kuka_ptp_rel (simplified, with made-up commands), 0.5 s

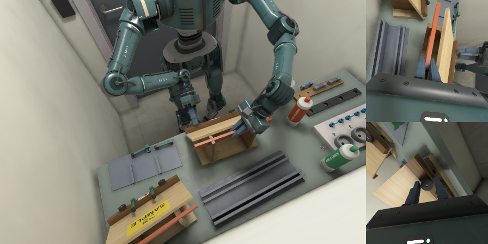R joints 67 41 -121 127 -8 -89 -131, 406 -159 71, 82 -5 -57, -49 43 -75, 35. L joints 76 3 -70 48 -85 72 -54, 579 -84 194, -4 -58 -81, -100 6 1, 9. Torso joints 484. Base. Camera 839 -321 842, -51 12 -86, 38 92 -10

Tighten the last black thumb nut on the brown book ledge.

R: PTP_REL {A1 0.06, A2 -0.02, A3 -0.09, A4 0.01, A5 -0.05, A6 -0.06, A7 -0.29}
R: GRIP(0.0)
L: GRIP(0.0)
